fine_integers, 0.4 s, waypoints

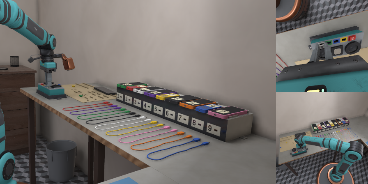R 266 483 76, 4 5 -100, -37 93 3, 17. Camera 289 -1100 360, 29 94 -20, 96 -29 5
26606,48263,7569,-5843,30411,654,1660

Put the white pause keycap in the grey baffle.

26581,48179,6848,-5766,30013,1236,760
